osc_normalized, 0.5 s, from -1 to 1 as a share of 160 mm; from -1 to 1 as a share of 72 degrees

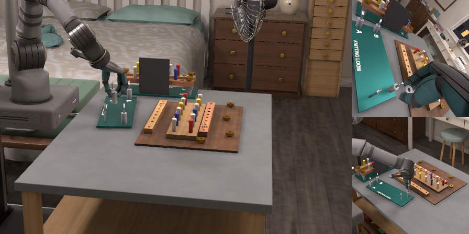R 408 -199 115, 0 -1 -100, 74 67 0, 11, tips 13 27 104, 18 51 105, 3 50 105. Base. Camera 834 -1861 662, -13 93 -34, 99 15 2

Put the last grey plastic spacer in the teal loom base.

[-0.139, 0.063, -0.016, 0.003, -0.003, 0.074, 1.00, -0.001, -0.019, 0.007, 0.003, 0.011, 0.004, 0.000, 0.000, 0.000, 0.000, 0.000, 0.000]
